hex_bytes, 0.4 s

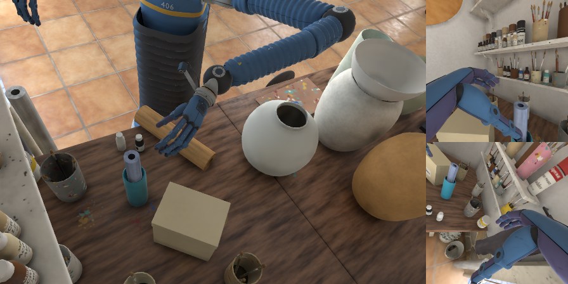R -415 574 823, 0 100 0, -22 0 -98, 116, tips 15 -27 139, 23 111 142, 6 111 142, -11 111 137. L -48 679 466, -72 58 -39, -12 44 89, 114, tips 15 25 140, 23 -104 142, 6 -105 143, -10 -105 138. Camera 1780, 12 82 56, 99 -14 0

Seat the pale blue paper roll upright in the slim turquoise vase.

8068028018008008000008008008008008008008008008008008008008487C97708008008000008008008008017CC8018007E48008007DD801
